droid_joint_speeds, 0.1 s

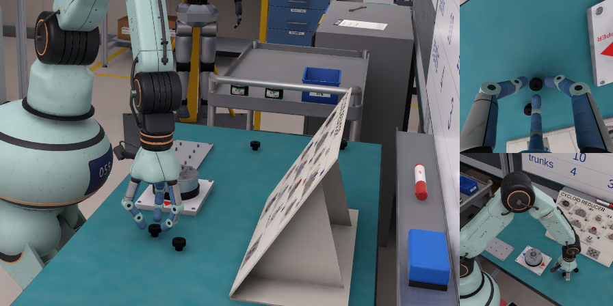R joints 48 31 112 12 32 -95, 286 -343 33, 0 0 -100, 80 60 0, 33, tips 0 -25 146, 21 12 147, -21 12 147. Torso joints 262. Base. Camera 662 -1606 656, -17 92 -34, 98 20 5

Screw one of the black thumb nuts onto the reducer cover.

[-0.01, 0.07, 0.00, 0.02, -0.07, -0.02, 0.84, 0.000, 0.000, 0.000, 0.000, 0.000, 0.000, 0.000, 0.000, 0.000, 0.000, 0.000, 0.000, 0.00]
